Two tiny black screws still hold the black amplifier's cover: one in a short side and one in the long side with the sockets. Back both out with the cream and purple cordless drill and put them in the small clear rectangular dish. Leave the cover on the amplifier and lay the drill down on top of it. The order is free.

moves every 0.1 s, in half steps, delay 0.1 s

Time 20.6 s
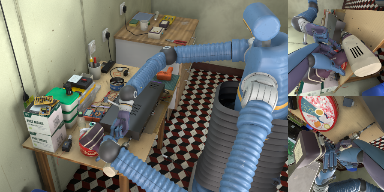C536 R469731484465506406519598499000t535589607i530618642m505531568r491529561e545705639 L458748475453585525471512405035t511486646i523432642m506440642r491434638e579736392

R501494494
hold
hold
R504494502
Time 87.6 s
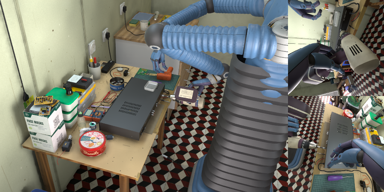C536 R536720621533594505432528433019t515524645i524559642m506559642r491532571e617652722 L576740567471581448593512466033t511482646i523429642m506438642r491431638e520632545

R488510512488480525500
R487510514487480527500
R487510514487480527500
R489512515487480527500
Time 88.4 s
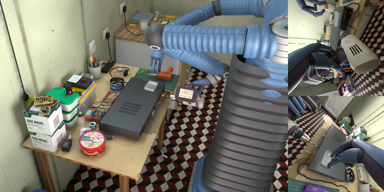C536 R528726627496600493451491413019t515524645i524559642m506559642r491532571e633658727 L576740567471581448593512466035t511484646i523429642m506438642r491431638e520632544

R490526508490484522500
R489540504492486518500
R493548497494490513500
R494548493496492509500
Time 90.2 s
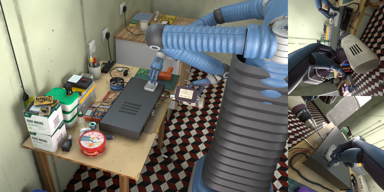C536 R524747627479596482467476409010t515529644i524554642m506554642r491532571e638671724 L575740567471581448593512466035t511484646i523429642m506438642r491431638e520632544

Rt500505499i500495500m500495500
Rt500505499i500495500m500495500
Rt500501500i499499499m500499499
Rt500506500i499497498m500498498r500500498
R501498498t500509500i498496498m500497498r500500496
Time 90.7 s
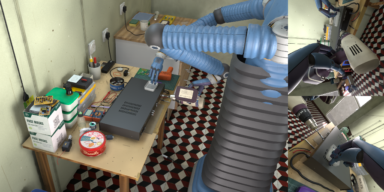C536 R524746628479596482467476409002t515533644i524550643m506550643r491532571e639671724 L576740567471581448593512466035t511484646i523429642m506438642r491431638e520632544

hold
R501496498r500500496
Rt501507499m499496498r500501496
hold
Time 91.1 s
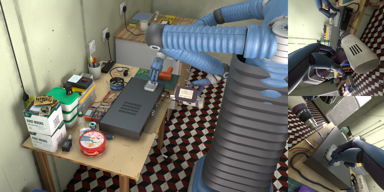C536 R524747628479596482467476409001t515535644i523550642m507550642r491532566e639671724 L575740567471581448593512466035t511484646i523429642m506438642r491431638e520632544

R501494498r500501497
R502484496m500496498r500501497
R506474496
R518470495r500501497
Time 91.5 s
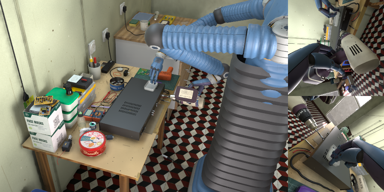C536 R524746628479596482467476409001t515534644i523550642m506550642r491533562e639671724 L575740567471581448593512466035t511484646i523429642m506438642r491431638e520632544

R532472493
R549480490503500499500r500501498
R560488488
R568494487503498499500e532482517
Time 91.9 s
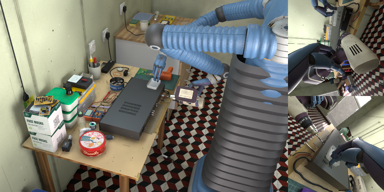C536 R530741627479596483467476409001t515534644i523550642m506550642r491534559e642668726 L575740567471581448593512466035t511484646i523429642m506438642r491431638e520632544

R570496486504498500500e532482517
R568494487505500498500
R565496488
R558494489
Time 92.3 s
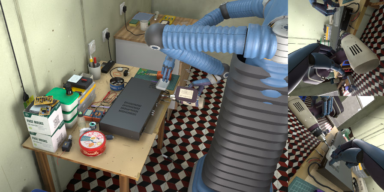C536 R543741625480597485467479408001t515534644i523550642m506550642r491535558e650664730 L576740567471581448593512466035t511484646i523429642m506438642r491431638e520632544

R546498491503500499500
R526514492505500498500
R506534492508500497500
R496546494511498496500
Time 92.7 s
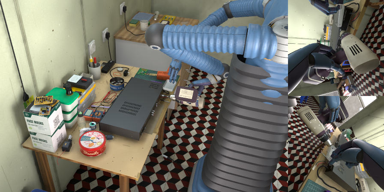C536 R553742623481597487466481408001t515534644i523550642m506550642r491535558e655664731 L576740567471581448593512466035t511484646i523429642m506438642r491431638e520632544

R493548492511500496500
R492544488508500497500
R491538482505500498500
R487524472500500500500 Lt503473499i498518494m500509496
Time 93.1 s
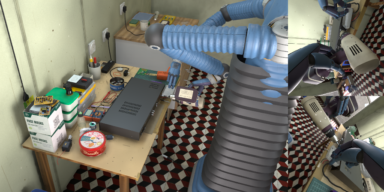C536 R551752622484598494466488407001t515534644i523550642m506550642r491535558e650669728 L575740567471581448593512466035t511484646i523429642m506438642r491431638e520632544

R481512460495500502500e472522480
R479504455491500505500e473520481
R478500457489500506500
R483500466489500504500
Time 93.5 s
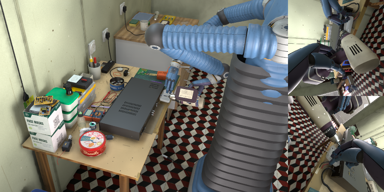C536 R547756615483598491466485407001t515534644i523550642m506550642r491535558e645673724 L576740567471581448593512466035t512484646i523429642m506438642r491431638e520632544

R487496476492500503500
R492494488
hold
R499496497499500502500
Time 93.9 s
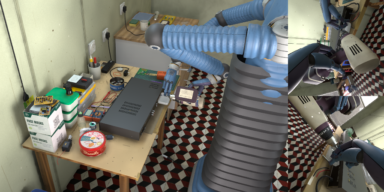C536 R544756610481597485467479408001t515534644i523550642m506550642r491535558e643676722 L575740567471581448593512466035t512484646i523429642m506438642r491431638e520632544

hold
hold
R500496500497500501500
R502496501492500503500
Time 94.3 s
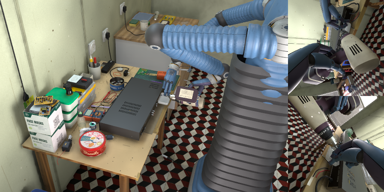C536 R544756610480597485467479408001t515534644i523550642m506550642r491535558e643676722 L576740567471581448593512466035t512484646i523429642m506438642r491431638e520632544

R501498503489500504500
R501498503489502504500
R500498500491502505500
R500498500491500505500
